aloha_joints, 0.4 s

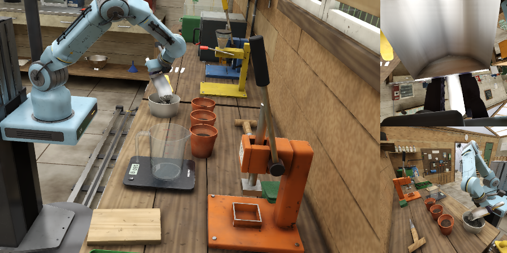R joints 21 41 50 106 -12 71 47, 452 203 161, -45 45 -77, -71 -70 0, 17. Torso joints 541. Camera 628 -1308 668, 0 89 -45, 100 4 7
[0.358, 0.711, 0.874, 1.845, -0.207, 1.236, 0.816, 0.23, 0.541]

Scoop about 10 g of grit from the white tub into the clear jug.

[0.177, 0.573, 0.751, 1.954, -0.282, 1.003, 1.043, 0.00, 0.540]
